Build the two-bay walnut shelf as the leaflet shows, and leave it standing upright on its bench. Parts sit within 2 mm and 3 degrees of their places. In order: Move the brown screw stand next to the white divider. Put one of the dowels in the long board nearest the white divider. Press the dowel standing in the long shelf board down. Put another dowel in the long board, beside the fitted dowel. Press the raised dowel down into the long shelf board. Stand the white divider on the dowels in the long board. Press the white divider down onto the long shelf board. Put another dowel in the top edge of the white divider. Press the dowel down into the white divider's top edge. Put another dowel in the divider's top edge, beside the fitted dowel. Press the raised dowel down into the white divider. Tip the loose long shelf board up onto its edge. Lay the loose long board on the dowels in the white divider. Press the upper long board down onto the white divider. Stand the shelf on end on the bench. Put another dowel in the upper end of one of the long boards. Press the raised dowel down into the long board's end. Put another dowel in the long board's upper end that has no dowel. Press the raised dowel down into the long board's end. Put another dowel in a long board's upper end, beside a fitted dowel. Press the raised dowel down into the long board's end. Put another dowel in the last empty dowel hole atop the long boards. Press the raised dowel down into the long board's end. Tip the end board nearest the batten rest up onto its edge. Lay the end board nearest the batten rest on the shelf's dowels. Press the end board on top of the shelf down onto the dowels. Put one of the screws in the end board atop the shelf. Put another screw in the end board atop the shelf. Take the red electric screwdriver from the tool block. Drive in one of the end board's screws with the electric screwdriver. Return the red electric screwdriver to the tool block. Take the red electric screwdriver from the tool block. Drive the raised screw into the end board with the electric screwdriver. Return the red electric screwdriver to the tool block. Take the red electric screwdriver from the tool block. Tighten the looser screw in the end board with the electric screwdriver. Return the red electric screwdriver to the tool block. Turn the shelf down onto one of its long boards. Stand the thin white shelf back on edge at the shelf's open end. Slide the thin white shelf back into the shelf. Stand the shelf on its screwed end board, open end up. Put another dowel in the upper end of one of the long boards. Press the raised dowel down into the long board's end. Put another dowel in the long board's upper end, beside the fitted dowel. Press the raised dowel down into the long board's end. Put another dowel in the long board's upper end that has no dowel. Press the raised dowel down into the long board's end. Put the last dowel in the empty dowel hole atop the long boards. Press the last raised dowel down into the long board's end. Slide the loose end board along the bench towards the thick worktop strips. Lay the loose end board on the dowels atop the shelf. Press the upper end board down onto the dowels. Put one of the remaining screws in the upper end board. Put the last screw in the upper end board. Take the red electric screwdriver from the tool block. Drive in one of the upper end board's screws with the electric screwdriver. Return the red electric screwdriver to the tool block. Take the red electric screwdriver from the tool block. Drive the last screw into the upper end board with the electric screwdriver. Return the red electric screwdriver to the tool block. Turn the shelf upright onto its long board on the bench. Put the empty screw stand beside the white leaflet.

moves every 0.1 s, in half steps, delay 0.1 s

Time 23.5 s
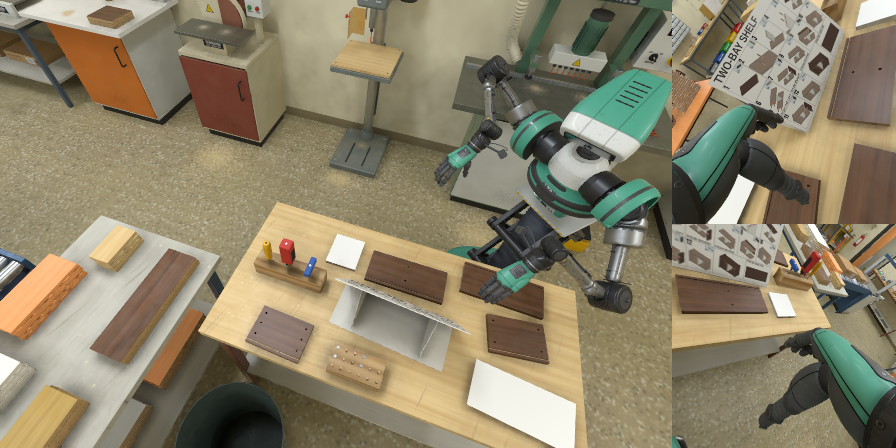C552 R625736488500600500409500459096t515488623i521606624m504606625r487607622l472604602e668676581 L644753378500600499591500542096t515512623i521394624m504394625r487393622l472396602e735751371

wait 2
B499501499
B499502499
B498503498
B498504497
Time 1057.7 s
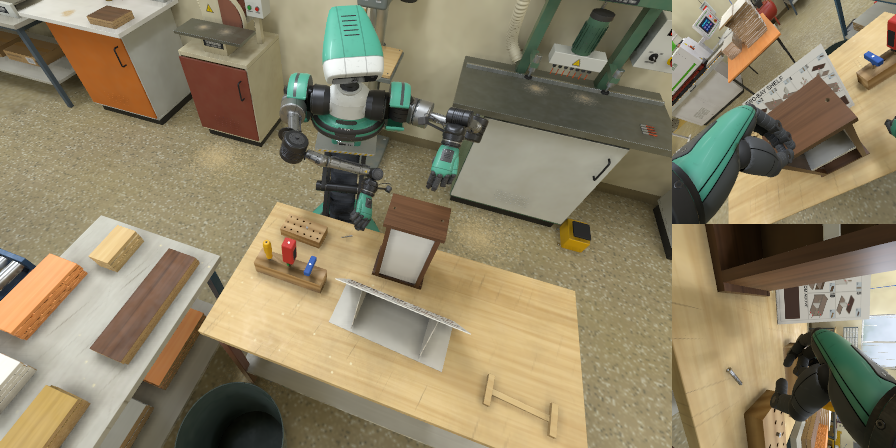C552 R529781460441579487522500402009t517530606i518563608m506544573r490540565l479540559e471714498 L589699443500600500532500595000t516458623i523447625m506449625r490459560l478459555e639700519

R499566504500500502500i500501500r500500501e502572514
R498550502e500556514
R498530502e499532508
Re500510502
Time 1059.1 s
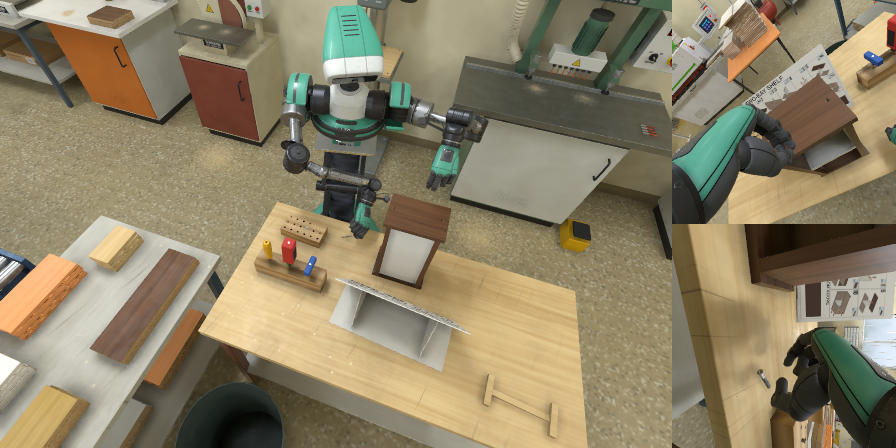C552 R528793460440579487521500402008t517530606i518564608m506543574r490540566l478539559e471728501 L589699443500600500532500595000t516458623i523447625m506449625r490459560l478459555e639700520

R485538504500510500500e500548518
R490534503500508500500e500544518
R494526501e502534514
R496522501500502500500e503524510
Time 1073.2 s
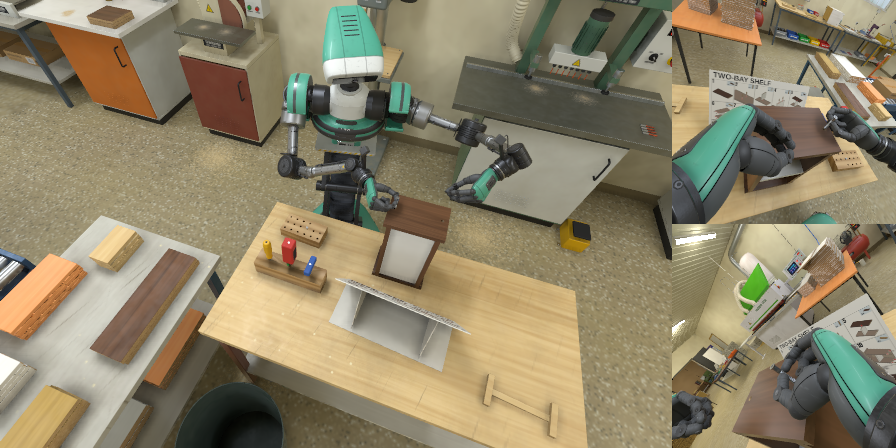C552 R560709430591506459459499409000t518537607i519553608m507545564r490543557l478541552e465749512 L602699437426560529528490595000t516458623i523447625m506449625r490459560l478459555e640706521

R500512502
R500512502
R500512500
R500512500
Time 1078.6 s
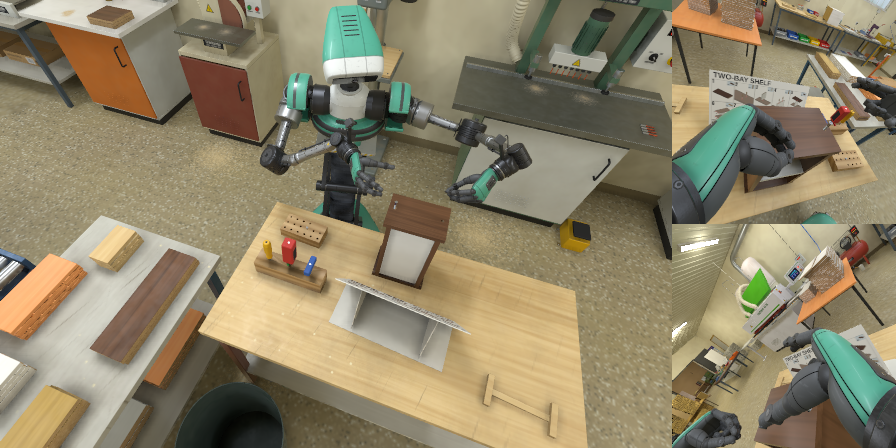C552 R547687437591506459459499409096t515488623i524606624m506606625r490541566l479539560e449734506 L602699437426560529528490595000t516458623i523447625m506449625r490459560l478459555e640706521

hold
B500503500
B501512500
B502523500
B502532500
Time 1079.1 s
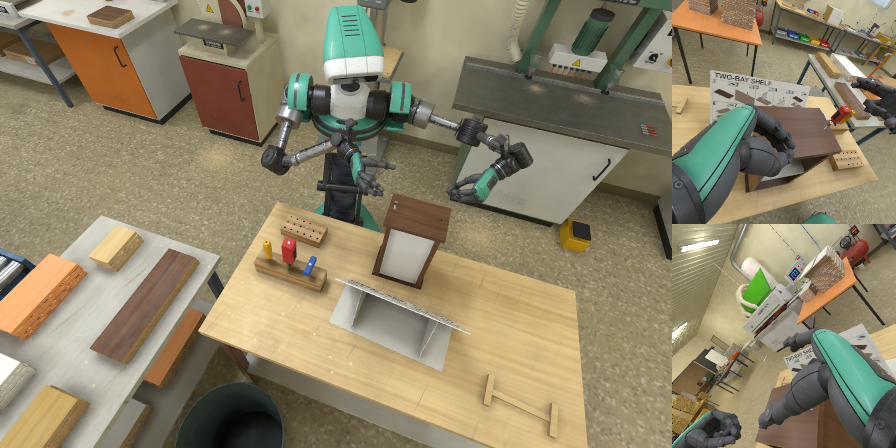C552 R550687436591506459459499409096t515488623i524606624m506606625r490541566l479539560e454734505 L606698436426561529528489595000t516458623i523447625m506449625r490459560l478459555e645706520

R514502498 B503540500
B503548500
B504552499
B504554499
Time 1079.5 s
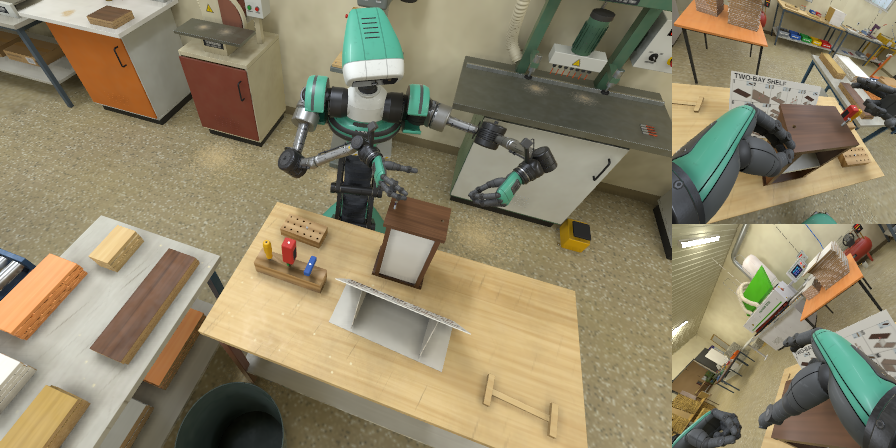C552 R570687432591506459459499409096t515488623i524606624m506606625r490541566l479539560e473734502 L626699432426560529528489595000t516458623i523447625m506449625r490459560l478459555e664706516

B504554500
B503552500
B503547500
B503541500
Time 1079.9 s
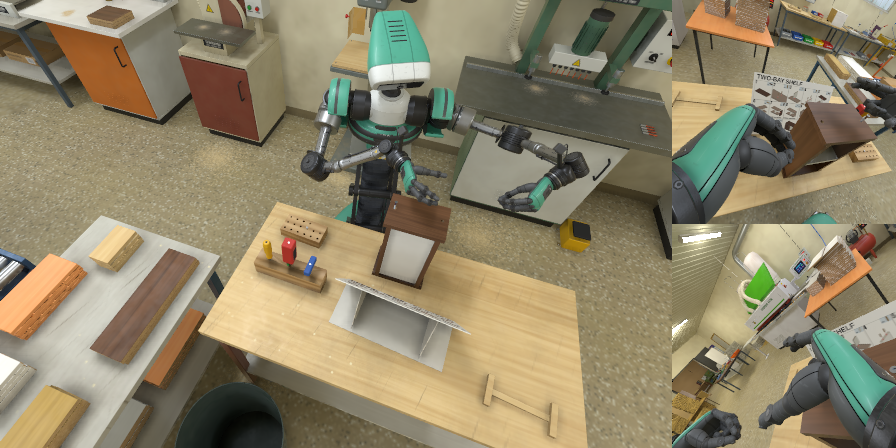C552 R592687428591506459459499409096t515488623i524606624m506606625r490541566l479539560e495734498 L648699428426560529528490595000t516458623i523447625m506449625r490459560l478459555e686706512

B503532500
B502522500
B501511500
hold
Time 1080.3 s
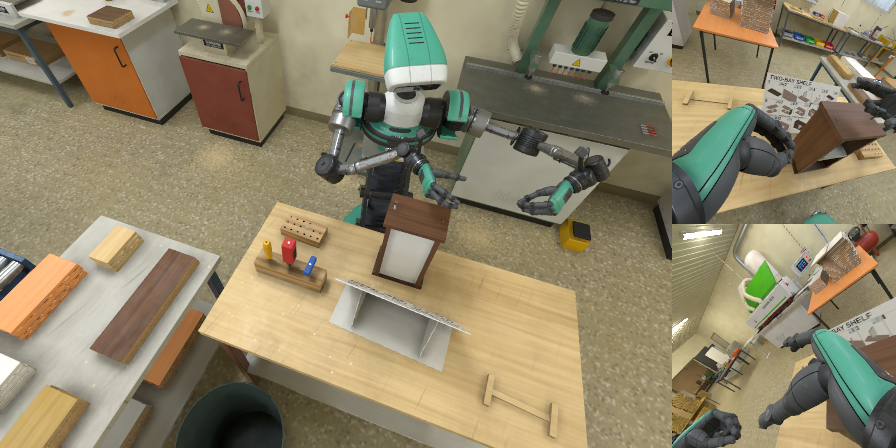C552 R603687426591507459459499409096t515488623i524606624m506606625r490541566l479539560e505734496 L658700426425560529528489595000t516458623i523447625m506449625r490459560l478459555e695706510

hold
hold
hold
hold
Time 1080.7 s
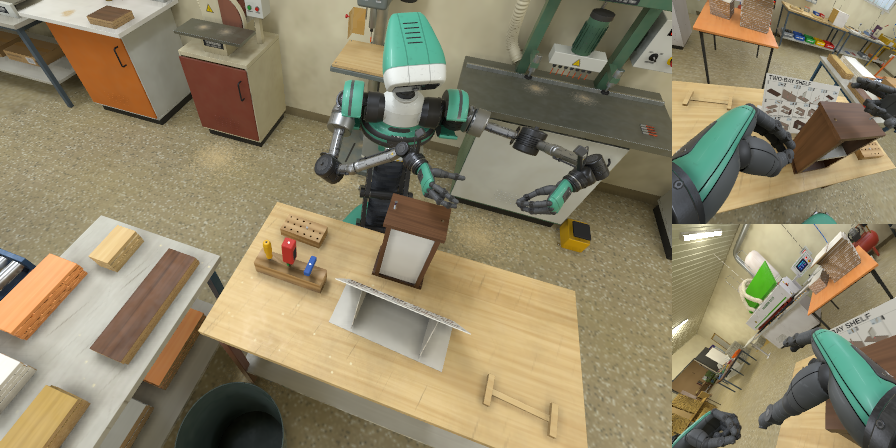C552 R601687426591506459459499409096t515488623i524606624m506606625r490541566l479539560e504734496 L657699426426561529528490595000t516458623i523447625m506449625r490459560l478459555e695706510

hold
hold
hold
hold
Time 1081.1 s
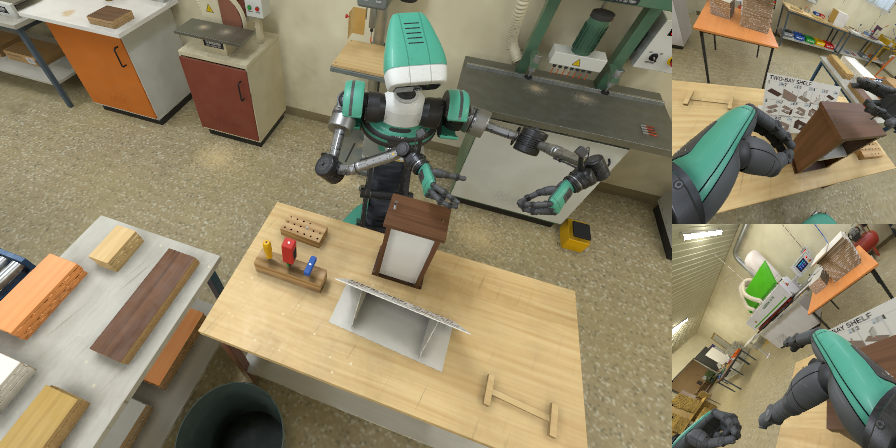C552 R601687426591506459459499409096t515488623i524606624m506606625r490541566l479539560e505734496 L657699426426560529528489595000t516458623i523447625m506449625r490459560l478459555e695706510

hold
R479498505503492506500t500508501i500496501m500496500
R456498510507484511500t500513501i500491501m500491500
R431496515510478517500t500515501i500488501m500488500
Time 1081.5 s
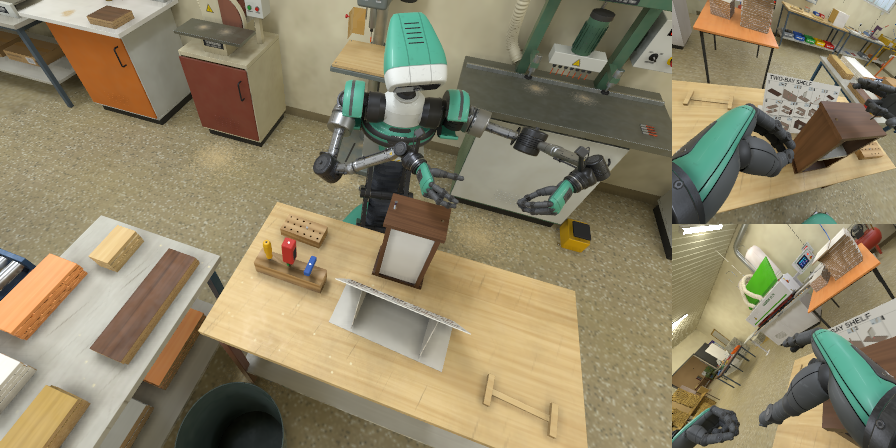C552 R597687427593511464464499407091t515495624i524601625m506602625r490541566l479539560e499732497 L658699426426560529528490595000t516458623i523447625m506449625r490459560l478459555e695706510

R420494522511474522500t500512500i500488500m500488500
R414494523513472524500t500512500i500489500m500488500e407448532
R414494523511472526500t500514500i500489500m500488500
R410492524511472526500t500515500i500489500m500488500
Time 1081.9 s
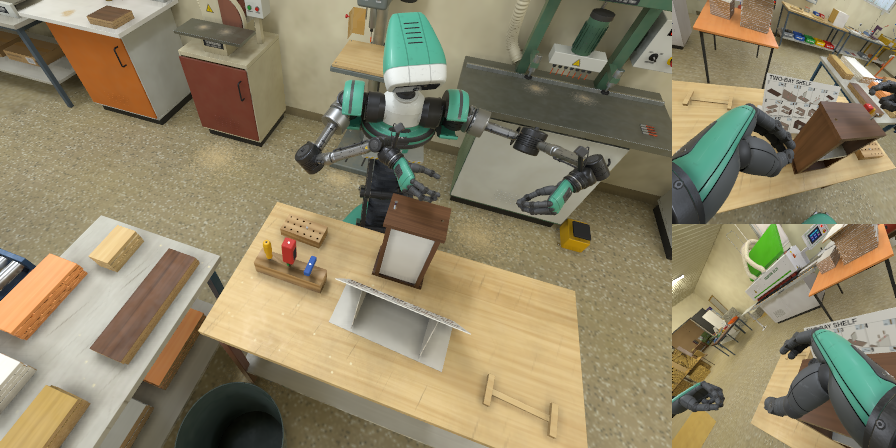C552 R580687432594528483481503402060t515511624i524586626m506586625r490541566l479539560e481723503 L657699426426560529528490595000t516458623i523447625m506449625r490459560l478459555e695706510

R408494526508474527500t500512500i500489500m500488500
R404494528508476531500t500509500i500488500m500488500
R399492529506478533500t500508500i500487500m500488500
R395492530506480533500t500508500i500488500m500488500
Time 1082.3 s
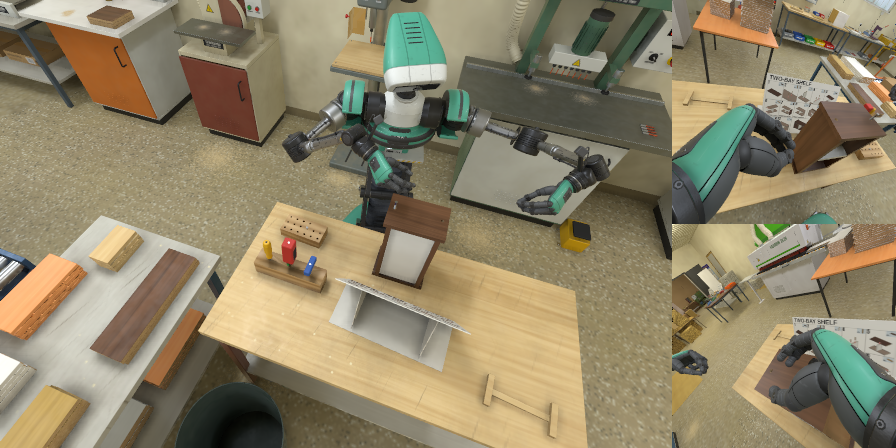C552 R560687439588548501497507400031t515525625i524571626m506571626r490541566l479539560e470716510 L657699426426560529528489595000t516458623i523447625m506449625r490459560l478459555e695706510

R393494532503484535500t500503499i500497499m500498499l500500499
R393494534503490537500t500500499i500497500m500498500l501500500
R393494534501498536500t500499500i500499500m500499500l501500500
R392496536501504536500t500504499i500496499m500496499r500500499l500500499
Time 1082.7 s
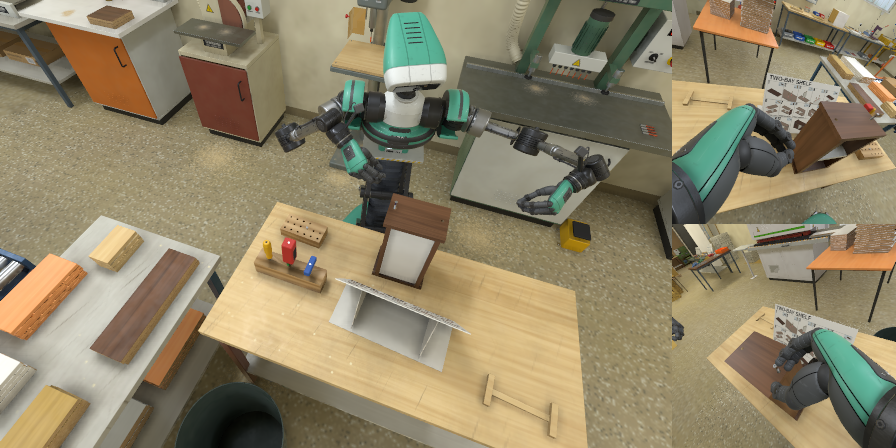C552 R537686446573568507502509400023t515528624i524565626m506566625r490541566l479539560e463710517 L657699426426560529528489595000t516458623i523447625m506449625r490459560l478459555e695706510

R392496536501510534500t500500501i500498500m500498500r500499500l499500500
R397498535501516534500e469470548
R401502533501520534500t500503500i500498500m500498500r500500499l500500499e471474551
R409508532504524531500t500502500i500500499m500499500r500500501l501500500e475478549
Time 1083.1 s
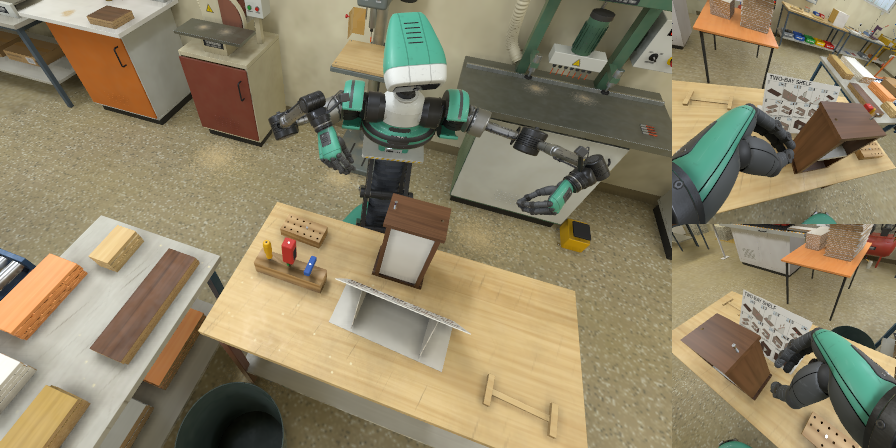C552 R515687453555584501489509401019t515529625i524562625m506564625r490540565l478539559e457705528 L657699426426560529528490595000t516458623i523447625m506449625r490459560l478459555e695706510

R417516529504526529500i500501500r500500501
R424528526505528527500
R430544523505528527500
R445570519505528523500
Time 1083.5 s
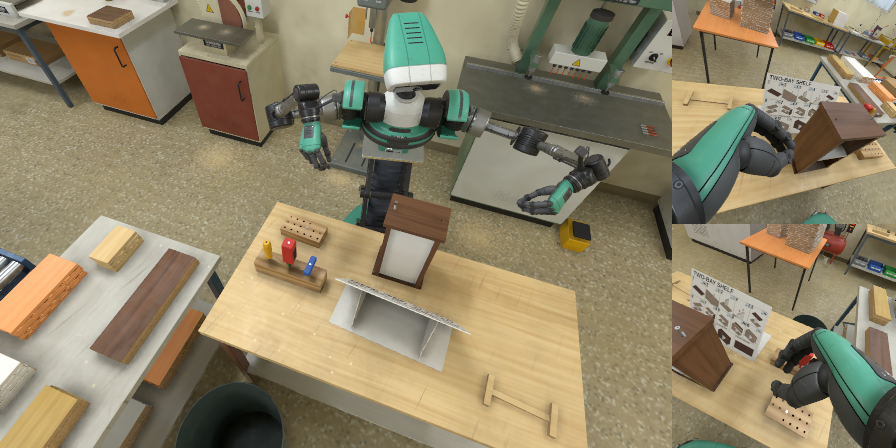C552 R498693459537593494468507406018t515531624i524563625m506563625r490540566l479539559e452703539 L657699426426560529528490595000t516458623i523447625m506449625r490459560l478459555e695706510

R458592515505528521500
R468606512506526519500
R475610509506524517500
R483610508506524515500
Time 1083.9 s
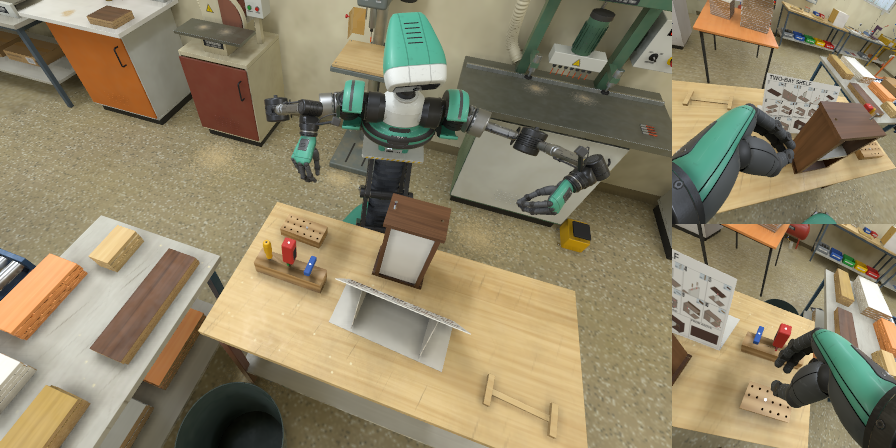C552 R489715461523597492449505414018t515531624i524563625m506563625r490540566l479539559e450705551 L657699426426560529528490595000t516458623i523447625m506449625r490459560l478459555e695706510

R489612505506524515500
R492612503506524513500
R494614503506522513500
R494614503506522513500
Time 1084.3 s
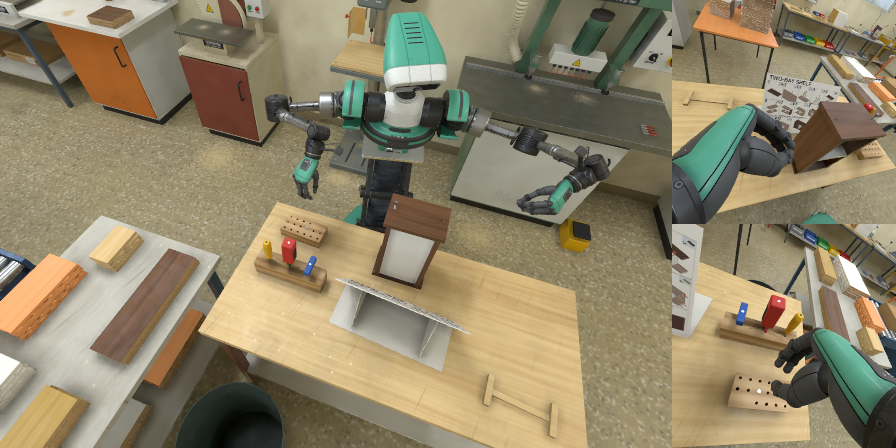C552 R487739462512599494435503424018t515531624i524563625m506563625r490540566l479539559e449708554 L657699426426560529528490595000t516458623i523447625m506449625r490459560l478459555e695706510

R494612503508524513500
R492610503509524511500
R494608501507522511500e508534471
R496598501505516509500
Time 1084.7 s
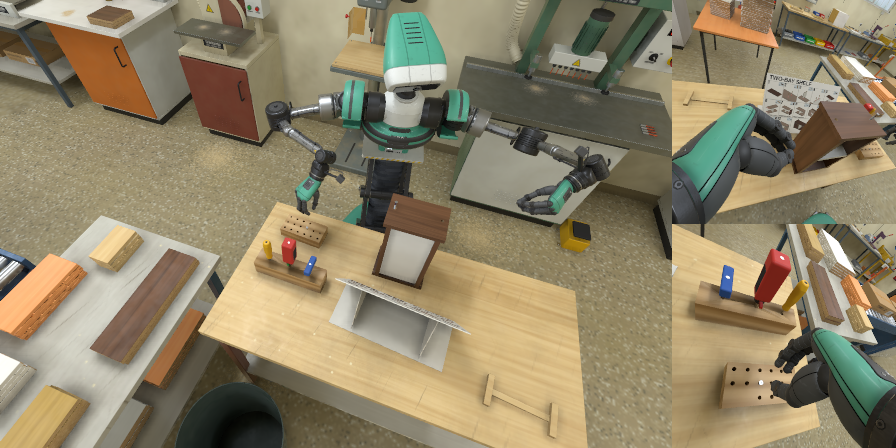C552 R485763463503600499423501437018t515531624i524563625m506563625r490540566l479539559e451715548 L657699426426560529528489595000t516458623i523447625m506449625r490459560l478459555e695706510

R496580501503510506500
R498566502
R500554500500502502500
R500532500
